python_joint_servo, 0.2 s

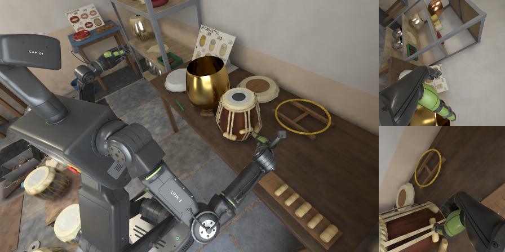R joints -21 40 36 94 74 -52 77, 421 -522 141, 74 62 -28, 34 -69 -64, 22, tips 15 21 124, 15 72 125, 6 43 74, -10 40 66, -22 39 60. L joints 29 28 -8 140 18 -71 126, 491 159 490, 65 -75 11, -76 -63 17, 96, tips 15 12 123, 21 -106 124, 4 -106 125, -13 -107 122, -28 -104 102. Torso joints 421. Base. Camera -114 -544 821, 54 40 -74, 41 -89 -17
right.servo_j([-0.361, 0.698, 0.626, 1.637, 1.297, -0.908, 1.344])
right.gripper.move(0.022)
right.move_thumb(0.015, 0.021, 0.124)
right.move_index(0.015, 0.072, 0.125)
right.move_middle(0.006, 0.043, 0.074)
right.move_ring(-0.010, 0.040, 0.066)
right.move_little(-0.022, 0.039, 0.060)
left.servo_j([0.507, 0.488, -0.148, 2.450, 0.321, -1.240, 2.191])
left.gripper.move(0.096)
left.move_thumb(0.015, 0.012, 0.123)
left.move_index(0.021, -0.106, 0.124)
left.move_middle(0.004, -0.106, 0.125)
left.move_ring(-0.013, -0.107, 0.122)
left.move_little(-0.028, -0.104, 0.102)
torso.move(0.421)
base.move(0.000, 0.000, 0.000)

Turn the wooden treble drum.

right.servo_j([-0.295, 0.763, 0.588, 1.518, 1.405, -0.928, 1.075])
right.move_thumb(0.015, 0.020, 0.124)
right.move_middle(0.006, 0.044, 0.074)
right.move_little(-0.021, 0.039, 0.059)
